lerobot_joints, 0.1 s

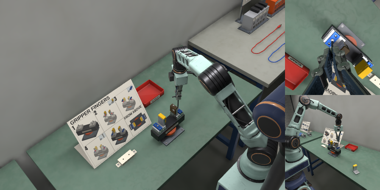R joints -24 35 -46 95 29 62 93, 537 -72 246, 0 1 -100, -84 55 0, 4. Torso joints 428. Base. Camera -176 749 1426, 53 -43 -73, -68 -73 -6
{"j1.pos": -24.5, "j2.pos": 35.3, "j3.pos": -46.1, "j4.pos": 94.7, "j5.pos": 28.9, "j6.pos": 62.4, "j7.pos": 93.2, "grip.pos": 3, "t1.pos": 427.7, "forward.pos": 0.0, "left.pos": 0.0, "turn_left.pos": 0.0}

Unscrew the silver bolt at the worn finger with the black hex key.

{"j1.pos": -26.7, "j2.pos": 36.7, "j3.pos": -49.4, "j4.pos": 94.9, "j5.pos": 31.2, "j6.pos": 63.0, "j7.pos": 107.2, "grip.pos": 0, "t1.pos": 427.7, "forward.pos": 0.0, "left.pos": 0.0, "turn_left.pos": 0.0}
